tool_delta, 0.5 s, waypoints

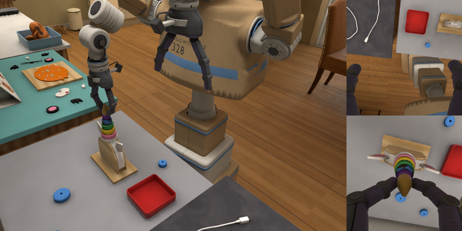R -216 463 733, 0 100 0, 78 0 -63, 16, tips 0 -16 145, 0 16 145. L 22 256 566, 0 100 0, -76 0 65, 126, tips 0 75 146, 0 -74 147. Base. Camera 704, 1 55 84, 100 -1 0

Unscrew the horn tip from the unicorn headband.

R500500500500500369485t500521490i500469484 L500500500500500500500
